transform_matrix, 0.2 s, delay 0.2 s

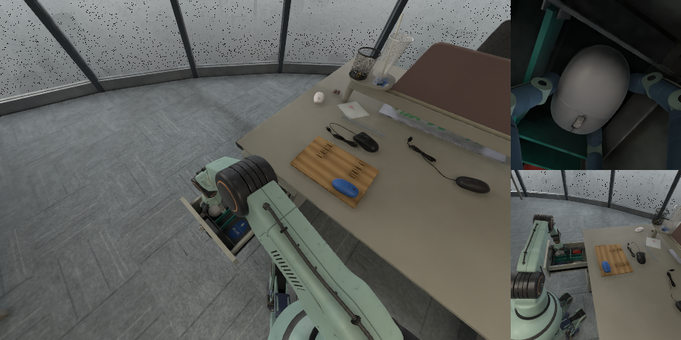R 342 465 27, 0 0 -100, 59 81 0, 73, tips 0 -48 146, 38 20 146, -37 19 146. Base. Head 9 57. Camera 53 221 845, 54 9 -84, 16 -99 0
matrix: -0.809 0.588 -0.003 0.342 0.588 0.809 -0.003 0.465 0.001 -0.004 -1.000 0.027; gripper: 0.073; thumb: 0.000 -0.048 0.146; index: 0.038 0.020 0.146; middle: -0.037 0.019 0.146
base: 0.000 0.000 0.000
head: 0.160 0.989

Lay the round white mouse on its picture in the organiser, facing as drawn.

matrix: -0.809 0.588 -0.003 0.343 0.588 0.809 -0.002 0.465 0.001 -0.003 -1.000 0.024; gripper: 0.058; thumb: 0.000 -0.040 0.145; index: 0.034 0.014 0.145; middle: -0.032 0.013 0.145
